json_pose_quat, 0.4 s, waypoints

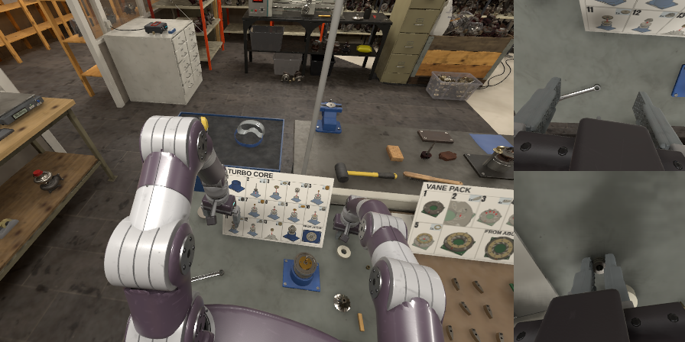R 583 -180 896, 1 0 -100, 1 -100 0, 16. L 412 259 1094, 1 0 -100, 1 -100 0, 94. Base. Camera 22 23 1787, 67 19 -72, 28 -96 0
{"right": {"position": [0.583, -0.180, 0.896], "rotation": [0.001, -1.000, -0.003, -0.003], "gripper": 0.016}, "left": {"position": [0.412, 0.259, 1.094], "rotation": [0.001, 1.000, 0.003, 0.004], "gripper": 0.094}, "base": [0.000, 0.000, 0.000]}

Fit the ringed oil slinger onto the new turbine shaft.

{"right": {"position": [0.582, -0.178, 0.942], "rotation": [0.001, -1.000, -0.003, -0.004], "gripper": 0.000}, "left": {"position": [0.411, 0.259, 1.094]}}
